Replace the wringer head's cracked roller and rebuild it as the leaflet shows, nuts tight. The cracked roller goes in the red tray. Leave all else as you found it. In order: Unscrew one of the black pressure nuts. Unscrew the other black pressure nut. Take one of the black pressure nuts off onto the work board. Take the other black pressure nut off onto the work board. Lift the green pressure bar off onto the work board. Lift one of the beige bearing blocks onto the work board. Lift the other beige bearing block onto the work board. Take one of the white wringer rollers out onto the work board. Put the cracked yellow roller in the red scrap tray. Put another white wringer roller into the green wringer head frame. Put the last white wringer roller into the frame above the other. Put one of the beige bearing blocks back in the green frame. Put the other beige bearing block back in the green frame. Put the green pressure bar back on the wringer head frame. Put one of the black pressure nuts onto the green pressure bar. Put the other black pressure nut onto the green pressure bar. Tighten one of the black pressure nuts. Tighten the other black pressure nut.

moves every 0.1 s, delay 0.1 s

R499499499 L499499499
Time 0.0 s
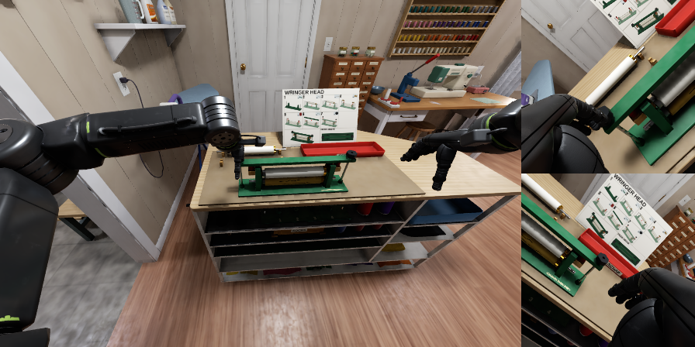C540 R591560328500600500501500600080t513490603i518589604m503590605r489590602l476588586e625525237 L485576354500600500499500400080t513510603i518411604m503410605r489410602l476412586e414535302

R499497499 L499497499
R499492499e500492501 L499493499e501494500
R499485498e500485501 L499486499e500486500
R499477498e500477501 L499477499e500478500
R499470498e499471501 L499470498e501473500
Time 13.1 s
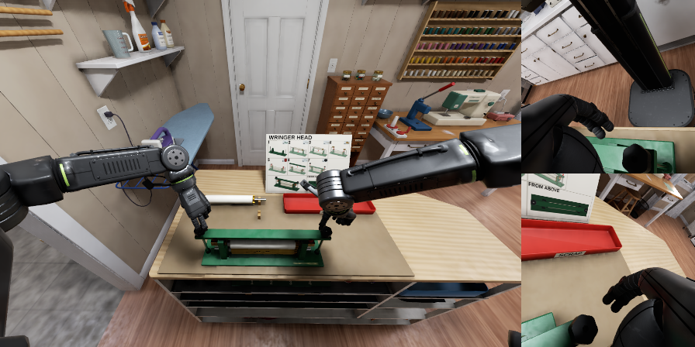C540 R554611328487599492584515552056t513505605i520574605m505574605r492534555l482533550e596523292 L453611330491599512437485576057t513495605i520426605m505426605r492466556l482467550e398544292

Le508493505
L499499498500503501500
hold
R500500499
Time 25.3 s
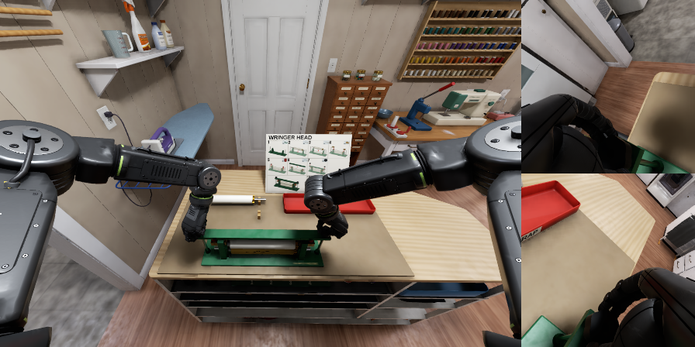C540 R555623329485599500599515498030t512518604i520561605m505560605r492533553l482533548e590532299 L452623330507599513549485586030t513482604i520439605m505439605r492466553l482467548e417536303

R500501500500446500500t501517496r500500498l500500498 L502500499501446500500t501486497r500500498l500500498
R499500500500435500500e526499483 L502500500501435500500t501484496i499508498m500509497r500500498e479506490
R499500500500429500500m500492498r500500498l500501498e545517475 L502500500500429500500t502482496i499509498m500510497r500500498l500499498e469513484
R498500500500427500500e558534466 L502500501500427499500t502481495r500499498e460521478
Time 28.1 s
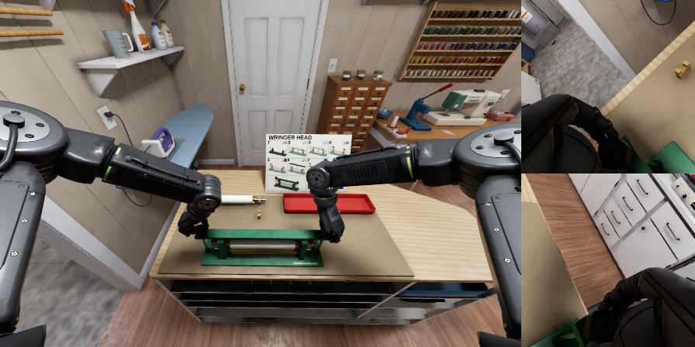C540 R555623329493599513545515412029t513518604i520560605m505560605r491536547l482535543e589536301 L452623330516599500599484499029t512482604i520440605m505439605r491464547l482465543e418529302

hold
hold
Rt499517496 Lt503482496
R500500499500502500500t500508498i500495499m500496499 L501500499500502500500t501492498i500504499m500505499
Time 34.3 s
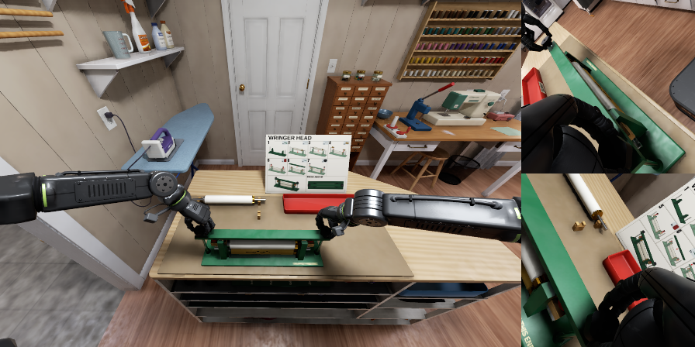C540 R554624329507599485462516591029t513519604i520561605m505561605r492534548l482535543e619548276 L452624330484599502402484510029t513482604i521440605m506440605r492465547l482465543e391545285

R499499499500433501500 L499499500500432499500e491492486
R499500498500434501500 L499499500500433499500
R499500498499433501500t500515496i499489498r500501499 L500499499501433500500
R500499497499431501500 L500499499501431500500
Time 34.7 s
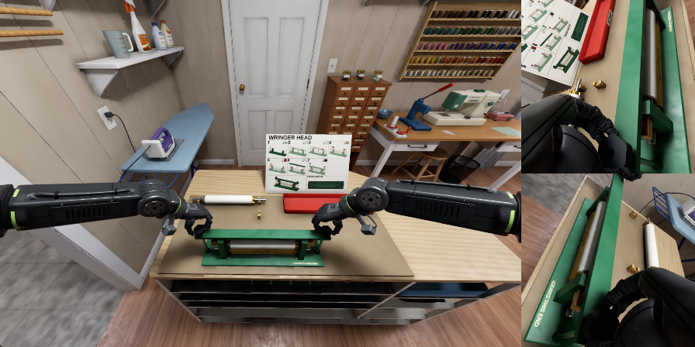C540 R555623329516599496406516529029t514519604i520562605m505561605r492535548l482535543e619548276 L452623330489599488430484431029t514482604i521440605m505439605r492465547l482465543e386544279

R500499497498429501500e477508530 L499499500501429501500e510508515
R500500497498427501500e472503534 L499499500501427500500
R500500497498427500500e467496536 L499499499501426501500
R501500497499426500500e462485537 L500500499500426501500e534495537
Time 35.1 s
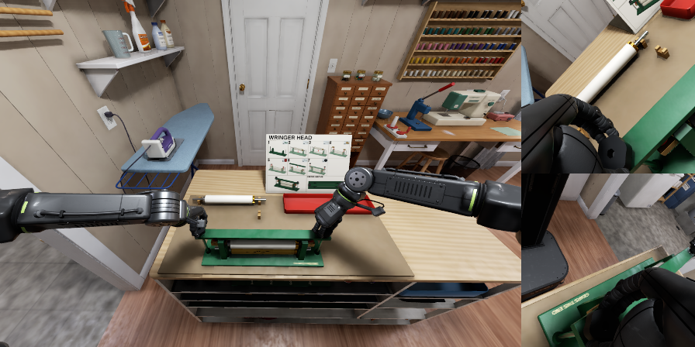C540 R555623329513599508413515452029t513519604i520562605m505561605r492536547l482535543e613551284 L452624330501599484500484401029t513482604i521440605m505439605r492465547l482465543e388547282

R501499498499427499500e457474536 L500500498500426501500e546478542
R502499498499427499500e455469532 L500499498499427502500e554463542
R502499499499427499500e456469527 L499499498499426502500e561456538
R502499499499427499500e458470522 L499499497499426502500e563457531
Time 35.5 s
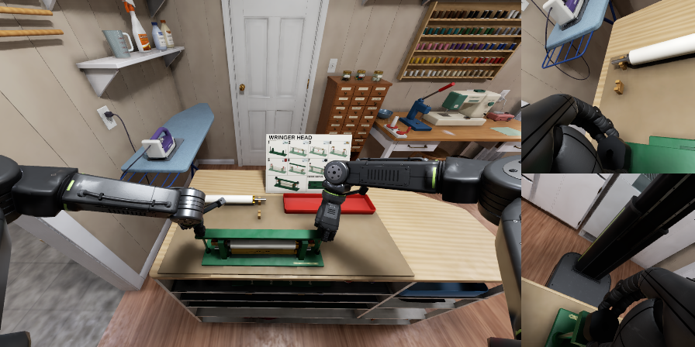C540 R555623329504599515467516407029t513518604i520561605m505560605r492536547l482535543e601545295 L452623330512599489566484427029t512482604i521440605m505439605r492465547l482465543e400542293

R502499499499432499500e464474516 L500499498499431502500e559461523
R502499499500452499500 L500499498499451502500
R501499499500474499500
hold
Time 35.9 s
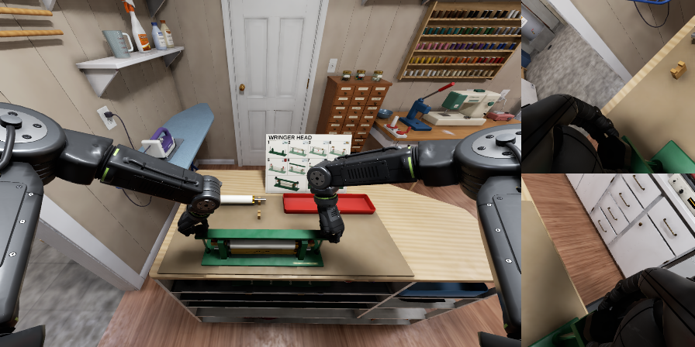C540 R555623329493599513544515411029t513518604i520560605m505560605r492536547l482535543e590536301 L452623330516599500599484496029t512482604i521440605m505439605r492465547l482465543e417529301

hold
hold
Ri499492498m500493498 Li498508498m500508498r500499500
R500499499500502500500t500508499i500496499m500497499 L500499499500502500500t502492498i499504499m500504499e502497500
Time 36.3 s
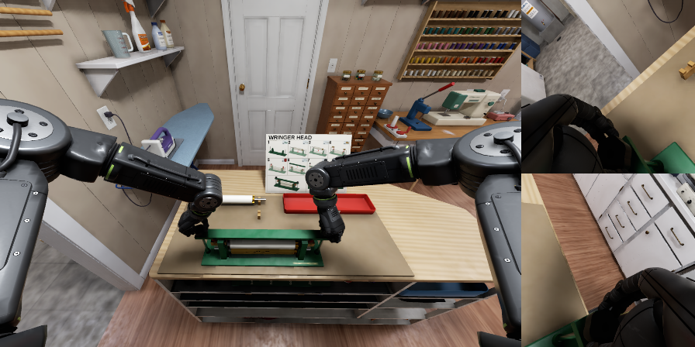C540 R555623329493599513548515413029t513518604i520560605m505560605r492536547l482535543e589535301 L452623330515599500599485501029t512482604i521440605m505439605r492465547l482465543e419529302

R500499499500506500500t500499500i500500501m500500501 L500499499500505500500t500501500i501500500m500501500r500501500
R500500499500515500500i500501500m500501500 L500499499500515500500i500499500m500499500r500501500
R500500499500526500500t500499500i500501500m500501500e504504499 L500499500500526500500t500501500i500498500m500498500
R500500499500542500500t500498500i500502500m500502500 L500500500500542500500t500502500i500498500m500498500
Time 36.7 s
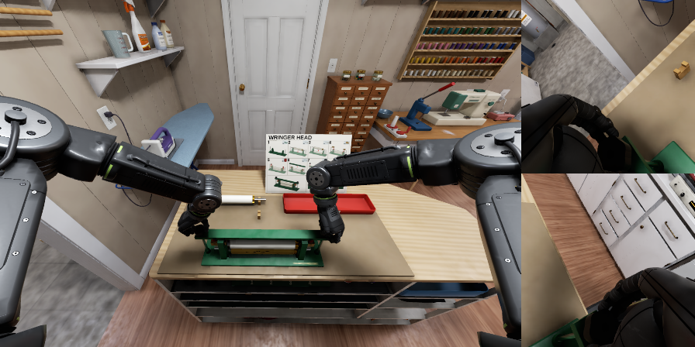C540 R555623329494599513542515411033t512516604i520562606m505561606r492536547l482535543e589536301 L452623330515599499599485495032t512484604i521439605m505438605r492465548l482465543e419528302

R499500499500556500500t501497500i500503500m500503500e515504493 L501500499500556500500t500503500i500497500m500497500e477499488
R499499499500565500500 L501499499500565499500t499503500i500497500e461513482
R498499499500569500500t500499500m500502499e530512483 L501499498500569499500t500502500i500497500r500500502l500500501e444528474
R498499499500570500500i500501500r500500503l501498502e540523476 L501499499501570499500r500501503l500501503e437541467
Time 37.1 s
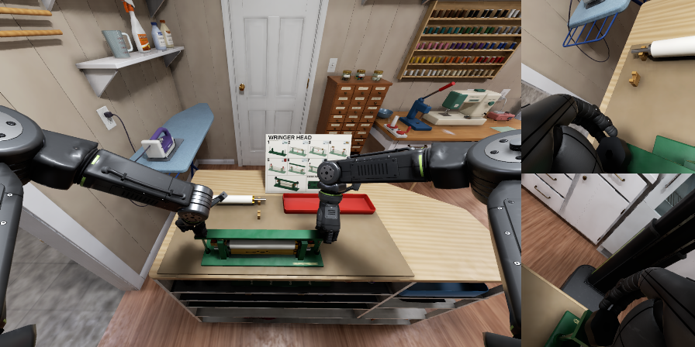C540 R554623329503599515479515403039t513513604i520565606m505565605r492536547l482535543e593537298 L452623330512599489575484436039t512487604i521436605m505435605r492465548l482465543e413527298

R498500499500571500500m500501500r500499503l500499502e546530469 L501499499501570499500i499499500l501502503e438548461
R500499500501571501500r500498506l500499503 L500499500502570500500r500501505l501501504e444547457
R501499500501571501500r500500503e538518465 L499499500502570500500l500500503e456540459
R501499500501570501500r500500503 L499500499501570499500r500500503l500500503e469530466
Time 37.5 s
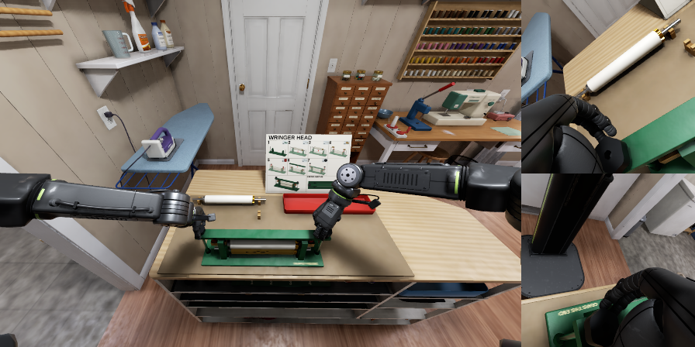C540 R554623329514599508416516448039t513513604i520565606m505566605r492534552l482534546e607544290 L453623330501599483506483402040t512487604i520434605m505435605r492467553l482467547e393541287

R500499500501570501500l501498503e528508467 L499500499501570499500
R500499500501570501500r500500502e524508470 L499499499501570498500r500500501
R500498500501570501500e520509474 L500499500501570498500r500500501l500500501e500498499
R500498500501570502500r500500501l500500501 L500498501501569498500
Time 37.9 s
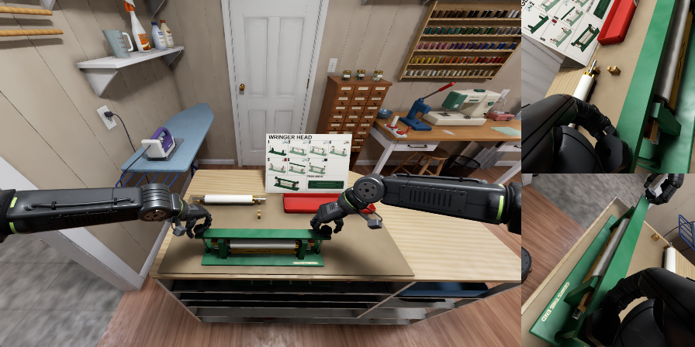C540 R555623329516599496404517523039t513513604i520565606m505566605r492535554l482532549e616546279 L452623330488599488434483427040t512487604i520434605m505435605r492467555l482467549e385547279

R500499500501570501500 L501499500500569498500
R499499500502570501500r500499501 L501498499500570498500
R499498501502570501500l500501501 L501499498499571498500
R500498501502571500500 L501499498499571498500e523509528
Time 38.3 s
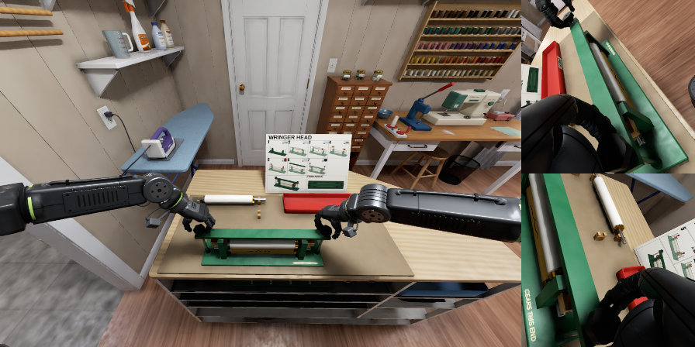C540 R555623329510599486441517579040t513513604i520566606m505566605r492534555l482532549e620548274 L451623330483599498402483486040t512487604i520434605m505435605r492466555l482467550e387549281

R500498501502571500500e484505525 L501499498499571499500e529501531
R501499500502571500500e476499533 L501499498499570499500e532495531
R500499499502570499500e467486540 L500499498499570500500e537487533
R500499498501570499500e458473544 L500499498500570500500e541476531
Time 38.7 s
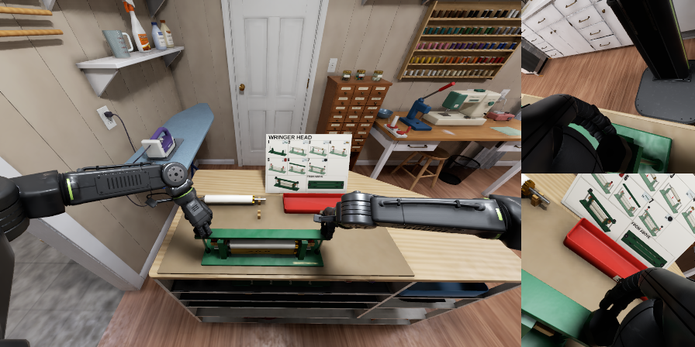C540 R555623329495599484526516595040t513513604i520566606m505566605r492534556l482533550e616550280 L452623330489599511428485568040t512487604i520434605m505435605r492466555l482467550e395550290

R501499498500570498500e450462544 L499498498500571501500e545469530
R501499498500570498500e446459539 L498499499500571501500e543470525
R502498498500569498500e448464532 L498498499500569501500e540472520
R501497498500560498500e456472523 L498499499500559501500e533477514
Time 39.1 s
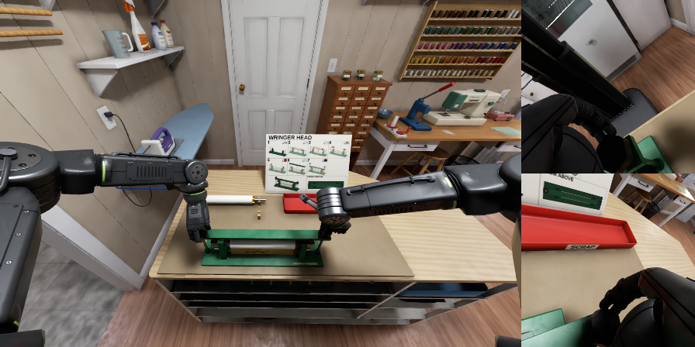C540 R554624329485599493586517548040t513513604i520566606m505566605r492534556l482533550e602540293 L452623330501599516499484599040t512487604i520434605m505435605r492466555l482467550e408542299

R501497498499547498500e465479516 L498498499500546501500
R500498498499529498500 L499499499500529501500
hold
R500499498500505499500 L500499499500505501500
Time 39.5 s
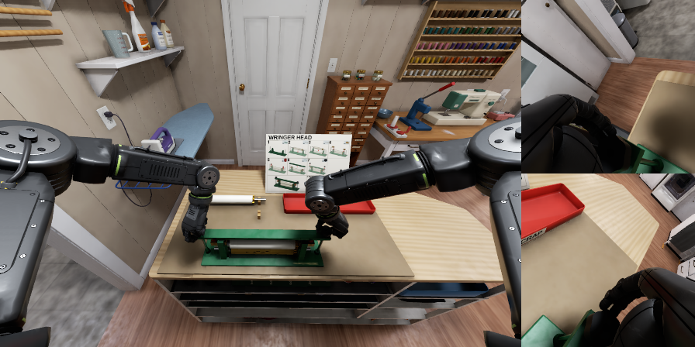C540 R555623329485599500599515500040t513513604i520566606m505566605r492534556l482533550e591532299 L452623330508599513547485587040t512487604i520434605m505435605r492466555l482467550e416536303

hold
L500499499
R500500499
Rt500505500i500494500m500495500 Lt500495500i500505500m500505500
hold
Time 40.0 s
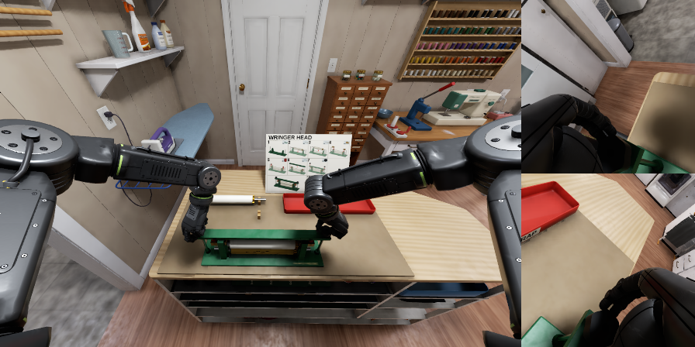C540 R555623329485599501599515498040t513513604i520566606m505566605r492534556l482533550e590532299 L452623330507599513549485586040t512487604i520434605m505435605r492466555l482467550e416536303

Ri500494500m500495500 Li500505500m500505500
Rt500499500i500499499m500495500 Lt500496500i500501500m500500499
Rt500504499i499496499m500498499 Lt501500500i500501500m500502499
Rt501511498i499493498m500496498r500500498l500500498 Lt501494499i500504499m500505498r500500499l500500499
Rt501516497i499491499m500494498 Lt501488497i499508498m500509498r500500498l500500498
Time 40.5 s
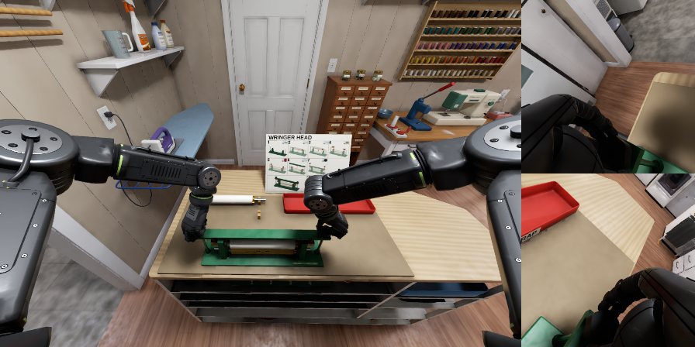C540 R555623329486599501599514498032t513517604i520561605m505561605r492534555l482533550e589532299 L452623330507599513549485586033t513483604i520438606m505437605r492466555l482467550e416536303

Rt501512498i499493499m500495499r500500497l501500498 Lt501483496i499510498m499510497r500500497l501500498
R500499499500493501500t501512498i499492499l501500498e498493499 L500499499500493500500l501499498
R500499499500479501500m500494498r500500498 L500499499500479500500m500510497r500500498l501499498
R500499500500462500500r500500498l500500498e503488494 L501499499500463500500i499509498r500500498l500500498e492504497
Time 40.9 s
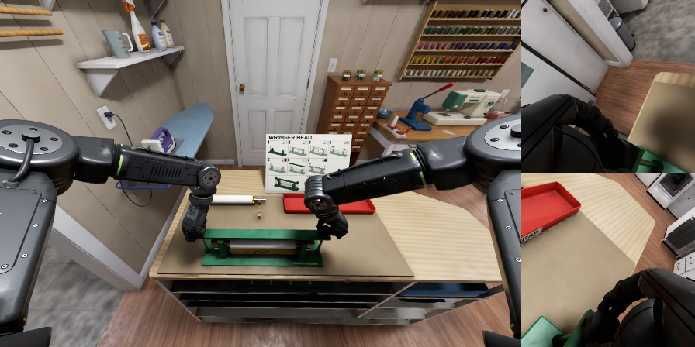C540 R555623329485599500599515501030t513518604i520561606m505561605r492534552l483533547e589532299 L452623330507599513546485588029t512481604i520439605m505439605r492466552l482466547e416536303

R499499500500446500500t501513497i499492498r500500498l500500498 L501499498500447500500t502484496r500500498l500500498
R499499500500436500500t501514497i499491498r500500498e525498483 L501499499500438500500r500500498l500500498e482503491
R498499499500431500500t501516496m500493498r499500498l500500498e544516475 L501499499500433500500e473508486
R498499499500429500500t501517496i498490498r499501498e557533467 L502499500500432500500r500499498l500500498e465514480
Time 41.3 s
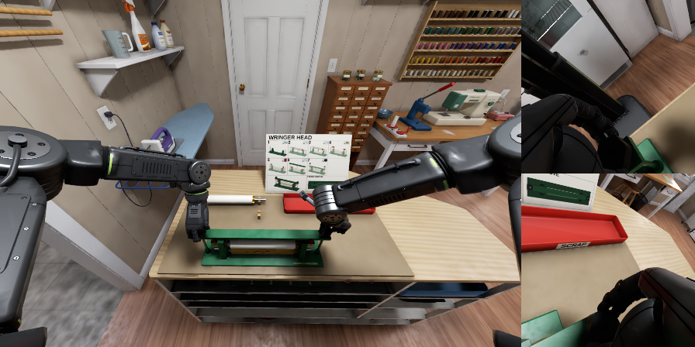C540 R555623329488599491581515557030t513518604i521560606m505560605r492533550l482533545e593528296 L452623330498599515490485598029t512481604i521440605m506439605r492467550l482466545e412537301

R498499499500428500500l500501499e561545459 L502500500500431500500e456528475
R499499499501428500500m500492498r500501499l500501499e557547454 L501499500501431500500
R499499499501429501500r500501499e546544455 L500499500501431499500e460518468
R500499499501429501500 L500499500501431499500m499508498r499499499l500499499e466513469
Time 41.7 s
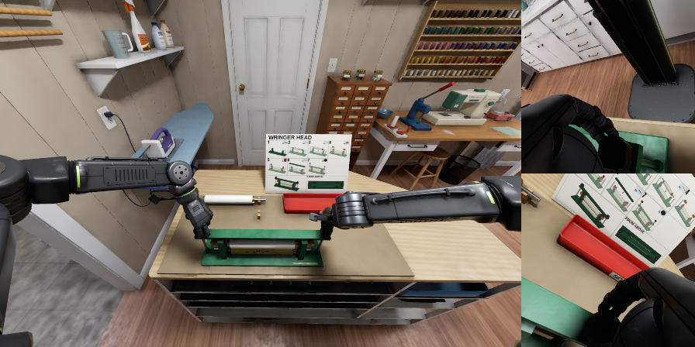C540 R554623329498599484514516598029t512519604i520561606m505561605r492534548l482534544e611540285 L452623330487599509424484563029t513482604i521440605m506440605r492466548l482466543e400543294

R500499499500429501500e521519473 L499499500500431499500e469509468
R500500498500428501500 L499499500500431499500e474508470
R500500498500428501500 L499499500500431499500e478507473
R500499498500429501500 L499500500500431499500e483507478
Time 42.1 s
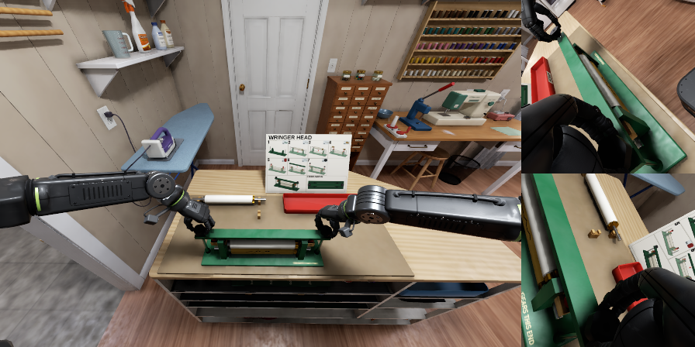C540 R554623329511599487438517577029t513519604i520561606m505561605r492535548l482534543e619547275 L452623330484599498402484490029t513481604i521440605m505439605r491465547l482465543e389546284

R500499499500429501500 L499499500501431499500
R500500498499429502500 L499500500501431500500
R500500498499428502500 L500499500501430500500
R500500498498428501500 L499500500501430500500
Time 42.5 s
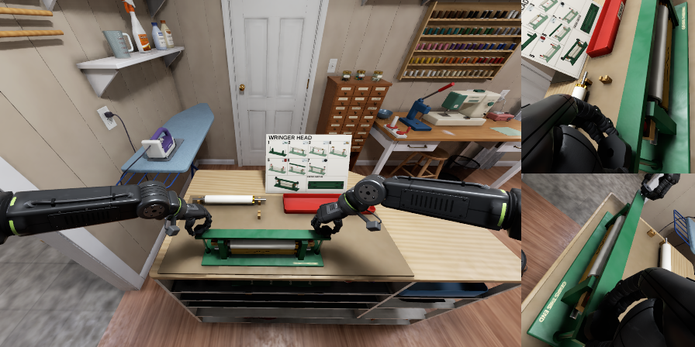C540 R555623329517599498403517518029t514519604i520561606m505561605r492535548l482534543e618549278 L452623330489599488430484430029t512481604i521439605m505439605r491465547l482465543e385548278

R500500498499428501500t499515496i499488497m500491497r500501499l500501499e472504533 L499499500501430501500e513506519
R500500498498440500500 L499499500501430501500e520503527
R500499498499462500500 L499499500500430501500e529492535
L499500499500431501500e540477541
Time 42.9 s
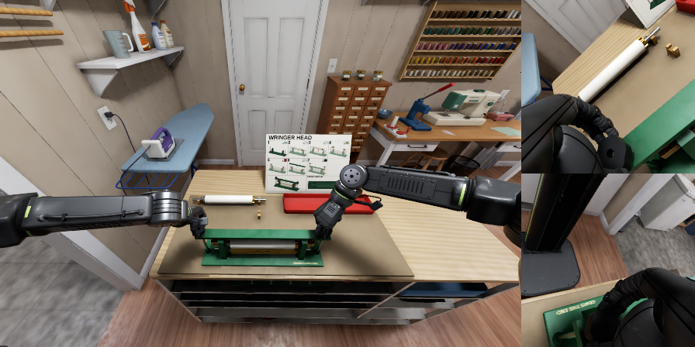C540 R555623329512599510419516443029t513519604i521560605m505561605r492536547l482535543e611551287 L452623330501599484500484401029t512481604i521440605m505439605r491465547l482465543e387550282

R500499499499495500500 L499500499500431502500e548464543
L499499498500431503500e555457541
L499499498499430503500t504484496i498509498m501510497r500499499e560455536
L498499498499442503500e553462526
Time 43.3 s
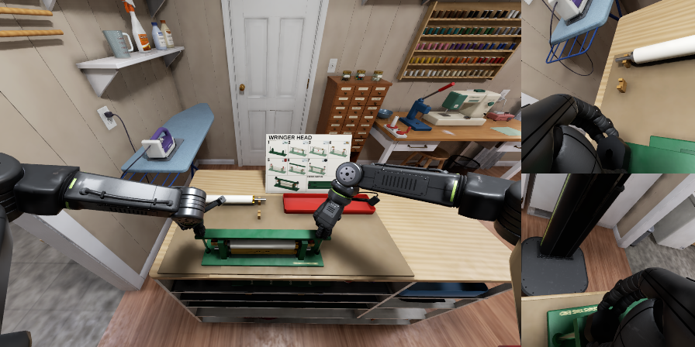C540 R554623329511599510429515432029t513518604i521560605m505560605r492536547l482535542e608551289 L452623330514599491576483437029t511481604i521440605m504439605r491465547l482465543e400541294

L499499498499463502500
L499499499500483502500
hold
hold
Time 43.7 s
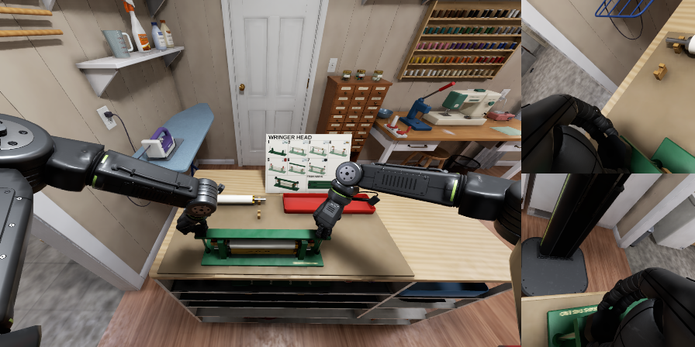C540 R554623329511599510428515432029t512518604i521560605m505560605r492536547l482535542e608551289 L452623330515599496595484474029t513481604i520440605m505439605r491464547l482465542e412532300

hold
R500500499
hold
hold
hold
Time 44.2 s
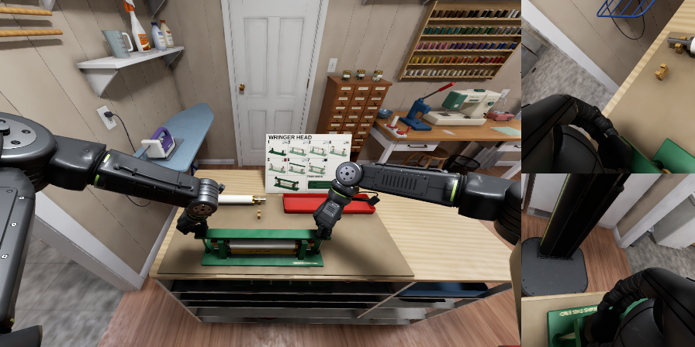C540 R554623329511599510428515432029t512518604i521560605m505560605r492536547l482535542e608551289 L452623330515599496595485474029t513481604i520440605m505439605r491464547l482465542e413532300

L499499500
hold
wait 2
R500498499 L499498499
R500496499 L500496499e503495500
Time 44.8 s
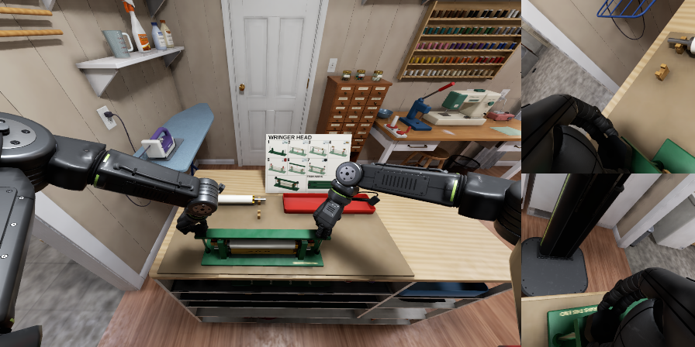C540 R554623329511599510428515432029t512518604i521560605m505560605r492536547l482535542e608551289 L452623330514599496595485474029t513482604i520440605m505440605r491464547l482465542e413532300

R500493499 L500494499e504492500
R500492499 L500492499e504490499
R500492499 L500492499e504490499
R500492499 L499492499e503491498
